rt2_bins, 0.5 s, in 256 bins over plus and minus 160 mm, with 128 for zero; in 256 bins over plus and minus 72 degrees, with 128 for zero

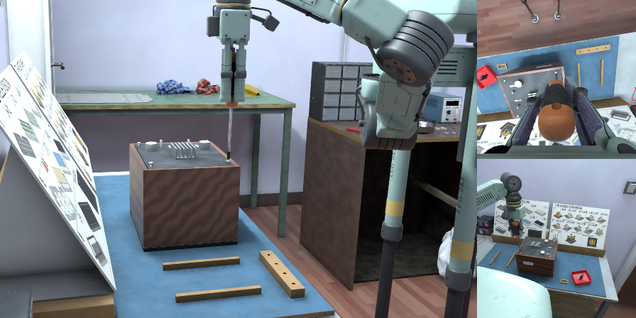R 604 71 311, -1 0 -100, 12 99 0, 29. Base. Camera 868 1120 441, -25 -94 -24, -97 25 4

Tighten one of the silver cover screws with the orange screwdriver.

0 129 127 128 128 127 227 255 128 128 128
